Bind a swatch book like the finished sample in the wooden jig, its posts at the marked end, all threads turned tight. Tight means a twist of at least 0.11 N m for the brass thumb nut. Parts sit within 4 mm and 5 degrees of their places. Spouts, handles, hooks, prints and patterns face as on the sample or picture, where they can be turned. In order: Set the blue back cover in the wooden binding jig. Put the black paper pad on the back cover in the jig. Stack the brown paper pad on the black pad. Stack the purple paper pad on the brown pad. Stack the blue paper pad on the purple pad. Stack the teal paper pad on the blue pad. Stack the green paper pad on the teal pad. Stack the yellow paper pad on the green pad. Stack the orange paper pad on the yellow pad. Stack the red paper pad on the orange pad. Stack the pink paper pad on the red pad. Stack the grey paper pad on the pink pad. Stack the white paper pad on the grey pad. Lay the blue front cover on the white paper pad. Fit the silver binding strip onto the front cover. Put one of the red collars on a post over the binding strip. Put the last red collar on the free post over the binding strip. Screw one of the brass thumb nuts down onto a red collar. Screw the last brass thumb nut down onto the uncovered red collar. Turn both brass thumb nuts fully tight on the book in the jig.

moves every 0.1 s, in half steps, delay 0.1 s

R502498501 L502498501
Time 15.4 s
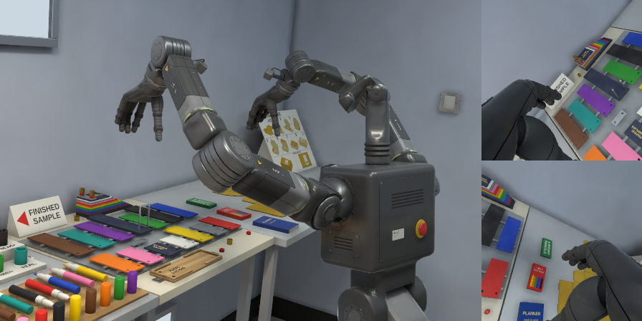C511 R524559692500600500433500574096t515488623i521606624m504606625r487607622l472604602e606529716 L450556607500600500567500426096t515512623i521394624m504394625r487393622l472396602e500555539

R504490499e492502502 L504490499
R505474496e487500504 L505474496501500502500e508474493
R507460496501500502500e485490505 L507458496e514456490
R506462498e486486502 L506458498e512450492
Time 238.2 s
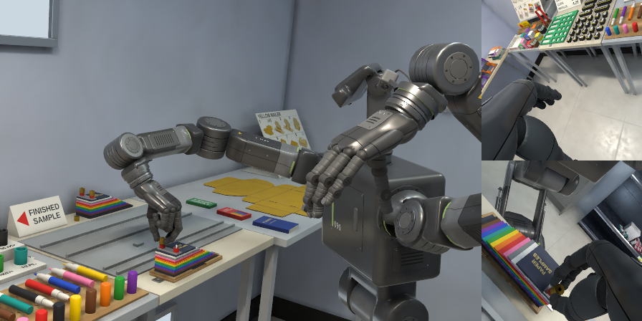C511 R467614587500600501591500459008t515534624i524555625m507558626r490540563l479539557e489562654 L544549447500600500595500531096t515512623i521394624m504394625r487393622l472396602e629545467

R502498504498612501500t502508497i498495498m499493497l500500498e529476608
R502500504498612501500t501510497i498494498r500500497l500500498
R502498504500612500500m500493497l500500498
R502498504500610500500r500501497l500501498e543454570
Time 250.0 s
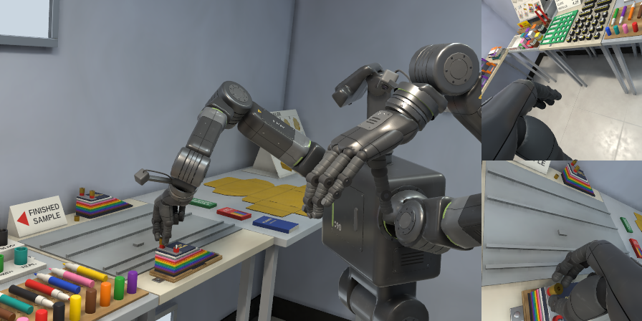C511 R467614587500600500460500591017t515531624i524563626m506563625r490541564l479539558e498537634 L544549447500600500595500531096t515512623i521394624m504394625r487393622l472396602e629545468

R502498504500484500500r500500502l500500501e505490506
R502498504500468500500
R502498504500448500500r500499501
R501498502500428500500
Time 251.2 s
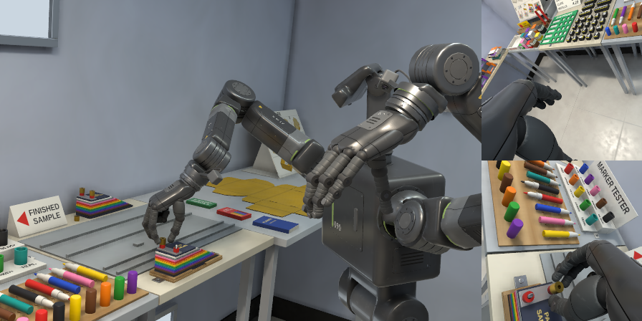C511 R468614588500600500412500452017t515531624i524563626m506563625r490540566l478539559e502540674 L544549448500600500595500531096t515512623i521394624m504394625r487393622l472396602e629545467

R498498501497414499500
R498500501497420499500e494558543
R497498504500422500500e486574536
R498500505500422500500
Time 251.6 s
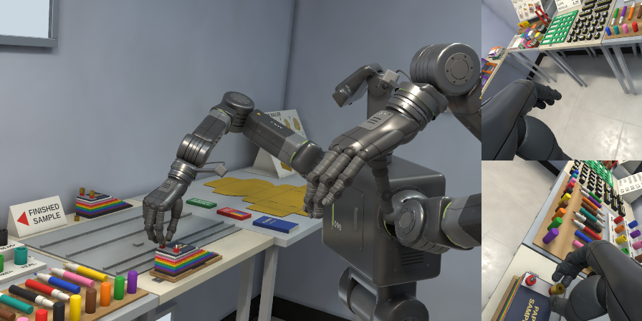C511 R468614587500600500452500412017t515531624i524563626m506563625r490540566l478539559e501551683 L544549447500600500595500531096t515512623i521394624m504394625r487393622l472396602e629545467

R498500505500420500500
R499500503498418501500
R500498500500408500500
R500498500500400500500e467534447
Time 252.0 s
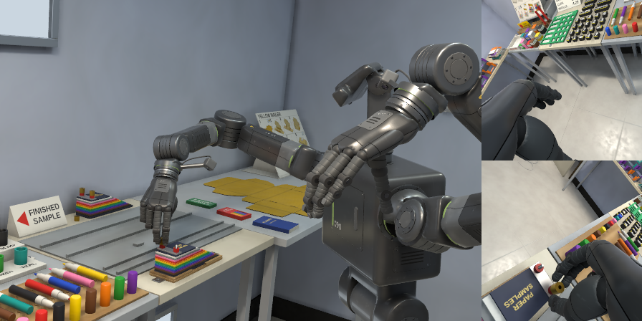C511 R467614588500600500508500400017t515531624i524563626m506563625r490540566l478539559e497563681 L544549448500600500595500531096t515512623i521394624m504394625r487393622l472396602e629545467

R500498500500392500500
R500498500498388501500
R503500501500388500500e468514400
R501500502500386500500
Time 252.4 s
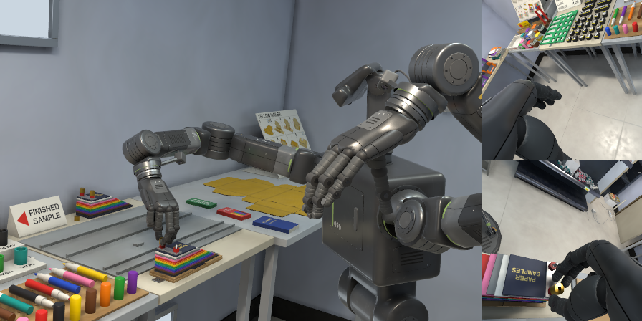C511 R467614587500600500575500434017t515531624i524563626m506563625r490540566l478539559e489568664 L544549447500600500595500531096t515512623i521394624m504394625r487393622l472396602e629545467

R501498502500388500500
R501498502500390500500t500502500i500497500m500498500e491498395
R501498502501400502500t500505500i500494500m500495500
R501498502502414504500e504470427
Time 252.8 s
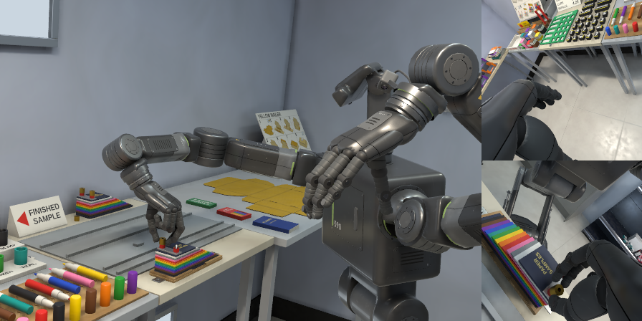C511 R467614587501600499600499502014t515532625i524560626m506561625r490540566l478539559e487568644 L544549447500600500595500531096t515512623i521394624m504394625r487393622l472396602e629545467

R502498504504434503500t500500499i500494500m500495500e508460445
R500496504503456501500t500499500i500494500m500495500e510460462
R500498504501488502500i500499500m500495500
R499498503501516502500t500504499i499498499m500500499
